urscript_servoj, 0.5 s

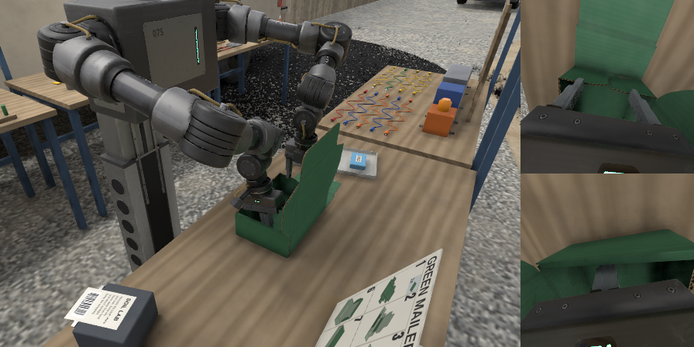R joints 78 4 -115 100 -69 -31 98, 456 -62 836, 26 -3 -96, -96 3 -26, 0. L joints 85 22 -111 106 -69 -11 81, 454 154 887, 1 -1 -100, 100 -3 1, 82. Torso joints 814. Base. Camera 783 -698 1483, -41 73 -54, 86 50 2
servoj([1.3656, 0.0756, -2.0126, 1.7412, -1.2113, -0.5359, 1.7066]) # right
rq_move(255) # right
servoj([1.4786, 0.3780, -1.9293, 1.8528, -1.2046, -0.1913, 1.4198]) # left
rq_move(66) # left
set_torso([0.814])
set_base([0.000, 0.000, 0.0000])

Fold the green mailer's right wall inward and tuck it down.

servoj([1.3852, 0.1389, -2.0136, 1.7957, -1.2226, -0.5337, 1.6966]) # right
rq_move(254) # right
servoj([1.4472, 0.3734, -1.9466, 1.8166, -1.1860, -0.2097, 1.3928]) # left
rq_move(61) # left
set_torso([0.813])
